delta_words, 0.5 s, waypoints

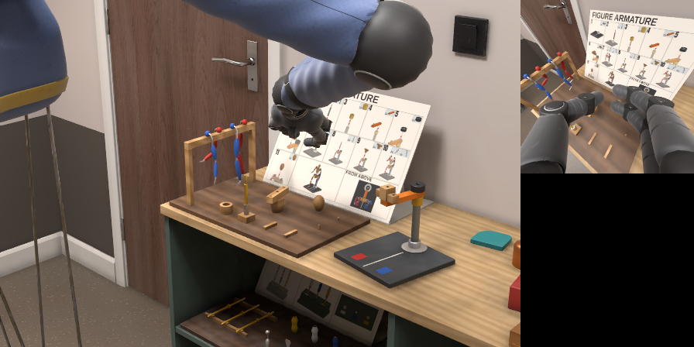R 88 589 1814, 12 58 81, 96 13 -23, 12, tips 0 -17 175, 15 18 177, -15 17 177. Base. Camera 825, 0 35 94, 100 1 0

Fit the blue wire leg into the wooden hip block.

R left 109 down 39 away 149 tipnear 2 ccw 28 tipleft 14 open 8t500495502i500503501m500504501 B500500500
